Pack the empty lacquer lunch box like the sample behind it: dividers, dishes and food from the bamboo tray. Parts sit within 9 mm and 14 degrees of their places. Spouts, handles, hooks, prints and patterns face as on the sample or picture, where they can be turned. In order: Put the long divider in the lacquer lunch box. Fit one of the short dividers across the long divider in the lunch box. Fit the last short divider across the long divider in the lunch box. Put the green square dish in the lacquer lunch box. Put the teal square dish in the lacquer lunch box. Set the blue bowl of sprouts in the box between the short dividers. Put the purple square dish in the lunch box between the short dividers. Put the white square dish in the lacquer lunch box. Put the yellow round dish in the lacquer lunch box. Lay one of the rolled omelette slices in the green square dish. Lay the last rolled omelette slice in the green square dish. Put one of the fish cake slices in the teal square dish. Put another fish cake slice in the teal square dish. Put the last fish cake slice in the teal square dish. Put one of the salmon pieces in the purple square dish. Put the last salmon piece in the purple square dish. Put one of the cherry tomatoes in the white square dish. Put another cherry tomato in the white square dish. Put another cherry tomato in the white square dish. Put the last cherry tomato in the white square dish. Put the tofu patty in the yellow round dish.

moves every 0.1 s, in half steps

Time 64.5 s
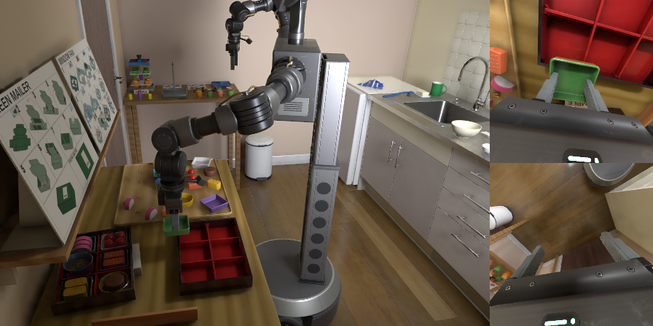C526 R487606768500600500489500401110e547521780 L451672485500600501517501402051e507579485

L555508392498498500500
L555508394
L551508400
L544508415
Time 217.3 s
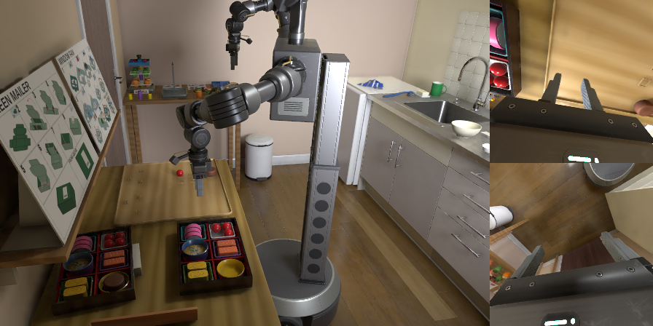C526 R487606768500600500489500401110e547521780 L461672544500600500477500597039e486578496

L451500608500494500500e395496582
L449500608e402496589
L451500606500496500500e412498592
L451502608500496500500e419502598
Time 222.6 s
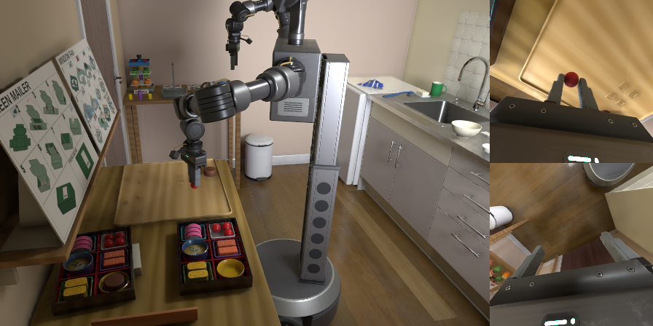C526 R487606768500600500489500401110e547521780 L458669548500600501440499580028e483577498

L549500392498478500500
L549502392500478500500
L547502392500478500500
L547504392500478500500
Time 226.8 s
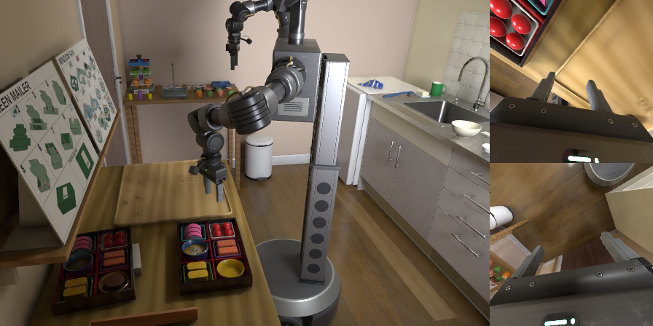C526 R487606768500600500489500401110e547520780 L475672537504600503439500579061e501578488

L484498613504530496500
L486500613504530496500
L486500611504528496500
L484500613504530496500
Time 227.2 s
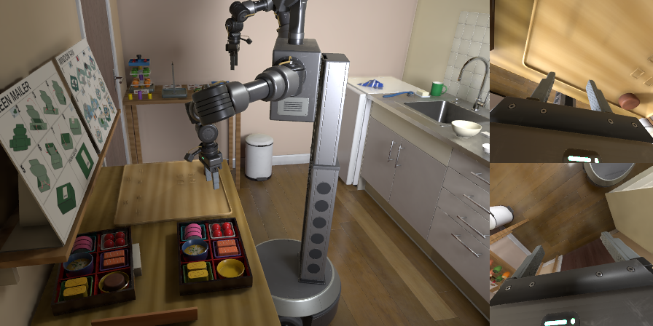C526 R487606768500600500489500401110e547520780 L472672560508600503457500590061e477578503

L484500611504530494500
L484502611502530494500e408502611
L484502609502528496500e418498616
L486502611502528496500
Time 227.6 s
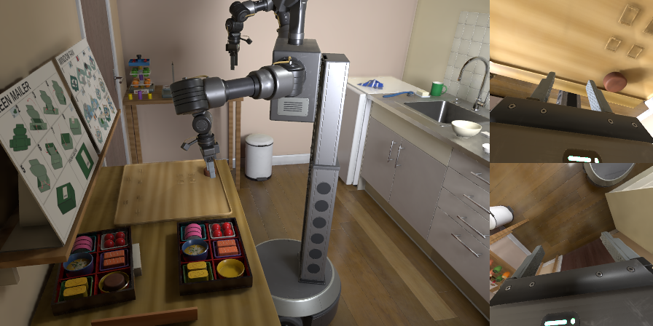C526 R487606768500600500489500401110e547521780 L470673579512599502474501597061e458579526

L486500609502528496500
L487502599502524496500
L488502585502516498500
L491502565502508500500
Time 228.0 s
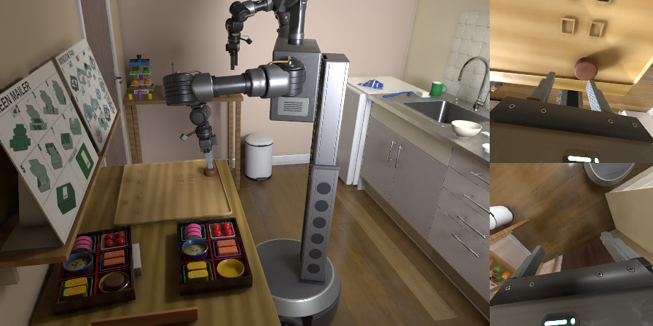C526 R487606768500600500489500401110e547520780 L467673603515599501493500600061e448580547

L493502543
L496500522
L499500508500500500500
hold
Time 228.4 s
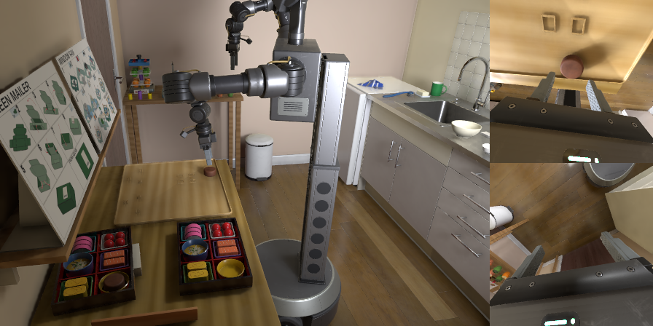C526 R487606768500600500489500401110e547520780 L466673609515599501494500600061e447581553

L500500498
hold
hold
hold
L500520500500500504500
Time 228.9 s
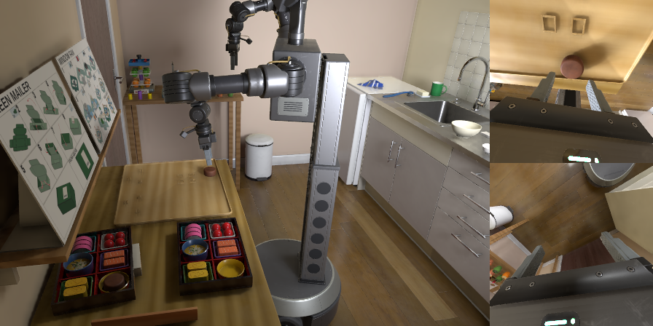C526 R487606768500600500489500401110e547521780 L466673609515599501495500600061e447581553

L500540498501500508500
L500546498499500508500
L498538498
L500526500500500502500
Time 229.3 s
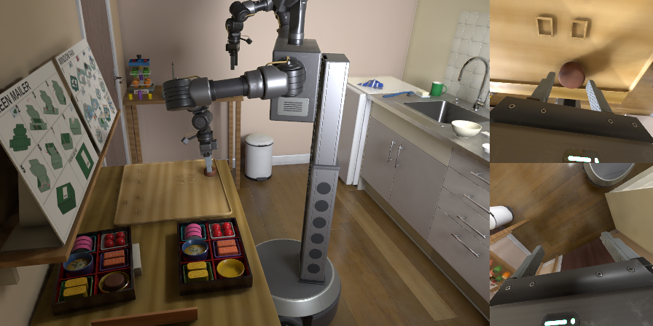C526 R487606768500600500489500401110e547521780 L466682608511599500494500600061e447587555

L500514500e500504504
L500506500
L500502500
hold
L500500500500500500497
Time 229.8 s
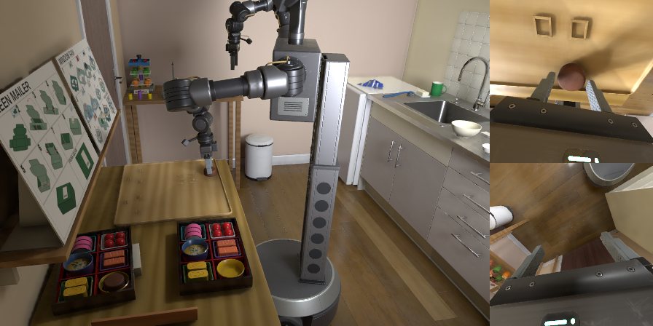C526 R487606768500600500489500401110e547520780 L466683609511599501495500600061e447588555

L500500500500500500496
hold
hold
L500500500500500500497
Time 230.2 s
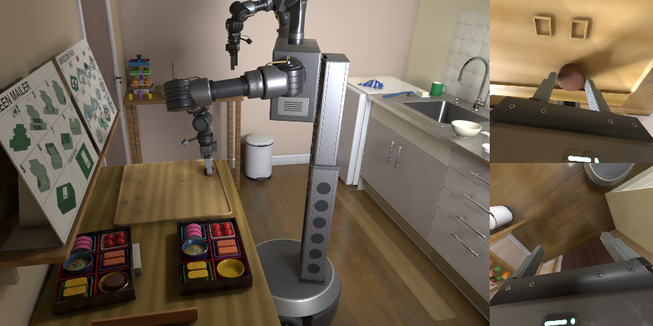C526 R487606768500600500489500401110e547520780 L466683609511599501495500600054e447588555

hold
L500500500500500500497
hold
L500500498500500500497
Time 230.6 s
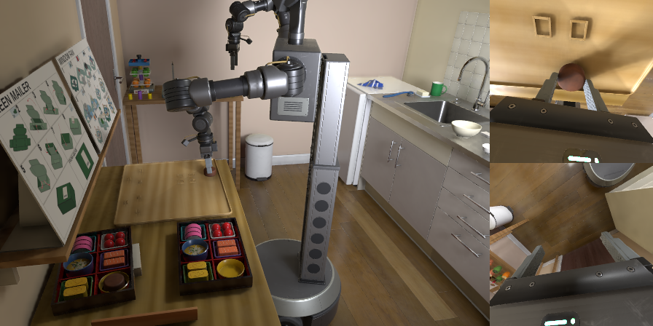C526 R487606768500600500489500401110e547520780 L466683609511599501495500600049e447588555

hold
hold
hold
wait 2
L502476498
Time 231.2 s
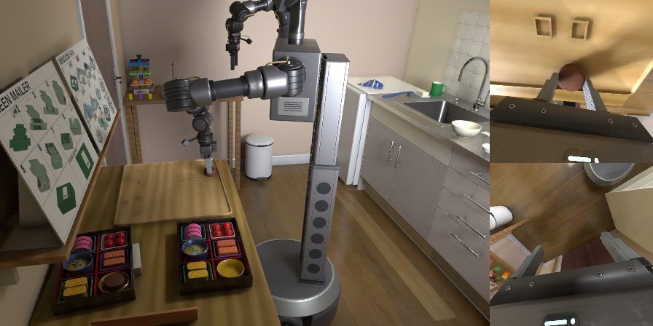C526 R487606768500600500489500401110e547520780 L466683608511599501494500600049e447588555

L503450490
L507434463
L515436431
L519450400500502500500
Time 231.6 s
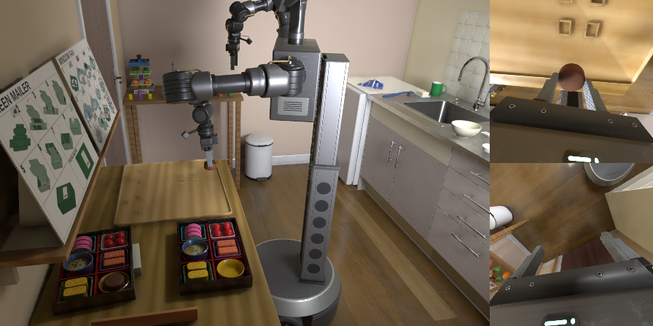C526 R487607768500600500489500401110e547520780 L467671599510599501495500600049e448579547

L520470386
L522488380500504500500
L524494382e570490383
L524496384e580490386
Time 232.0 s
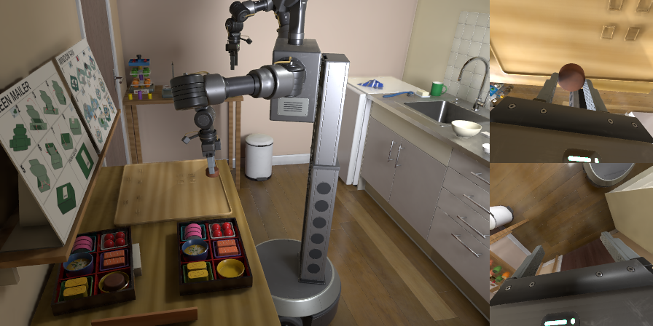C526 R487606767500600500489500401110e547521780 L472668575510599501497499600049e460576523

L524496384498502500500e590494387
L522496384498504500500e599494395
L522498382500504500500
L522498382500504500500
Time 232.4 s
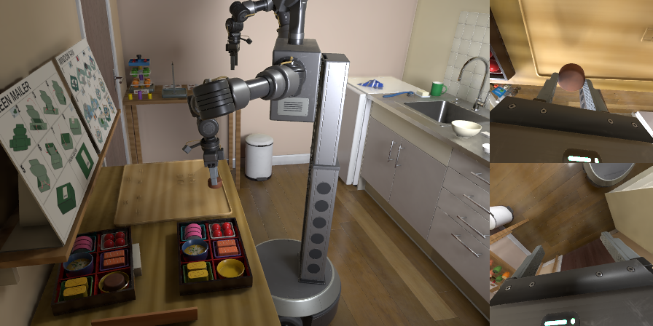C526 R487606768500600500489500401110e547520780 L476667552510599501499499600049e480575501

L524500382
L522500384498504500500
L522500382
L522500384498504500500
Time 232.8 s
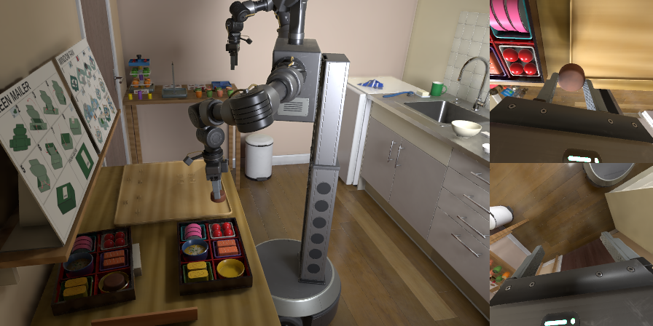C526 R487606768500600500489500401110e547520780 L480667528510599500501500600049e506577486

L522500382
L522500384500504500500
L522502382500504500500
L522504382498504500500
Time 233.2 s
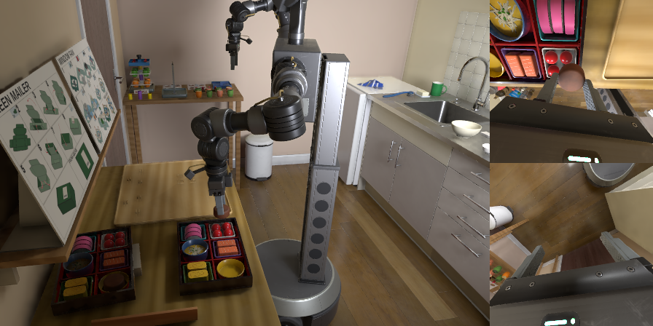C526 R487606768500600500489500401110e547520780 L485668504510599501503499600049e527580481

L522504382498504500500e558498494
Re498498500 L520502384e540484497
Re500498498 L520502384498504500500e526476498
Re500506502 L522504382e514476499
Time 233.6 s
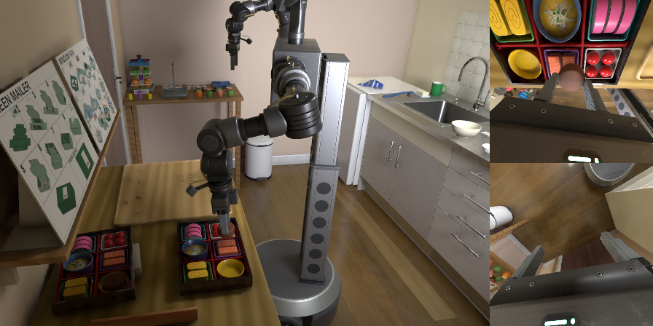C526 R487606768500600500489500401110e547520780 L489668480510599500506499600049e537578480

L518504386498504500500e504478502
L516504393e494482502
L515506405
L511506427498502500500
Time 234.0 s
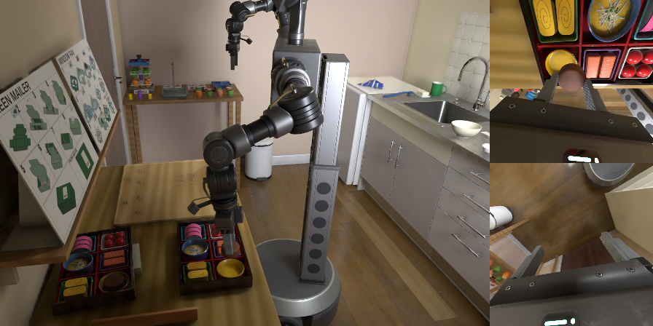C526 R487606768500600500489500401110e547521780 L493669459511599500507500600049e537574480

L505502452
L500502476
L499500492
hold
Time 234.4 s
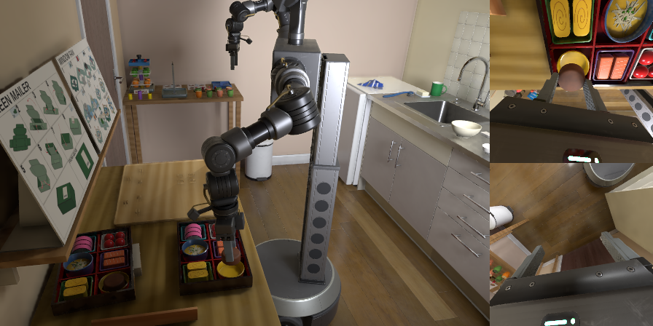C526 R487606768500600500489500401110e547521780 L493670455510599499508500600049e535575480

hold
hold
hold
L500516502
L500532504
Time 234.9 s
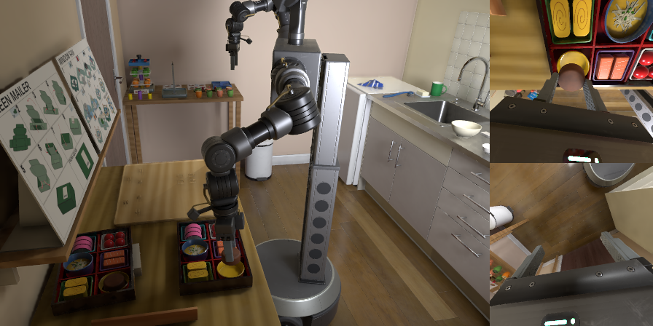C526 R487606768500600500489500401110e547521780 L493671455510599499508500600049e535575480

L500542504
L500544502
L500536500
L500528500
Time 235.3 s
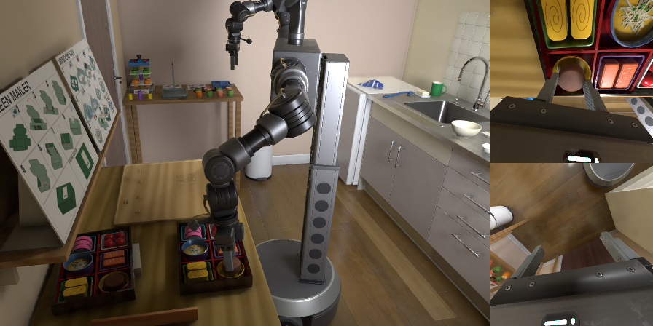C526 R487606768500600500489500401110e547521780 L493679455511599499508500600049e531577480

L502516500
L500510500
L500506500
L500504500500500500504
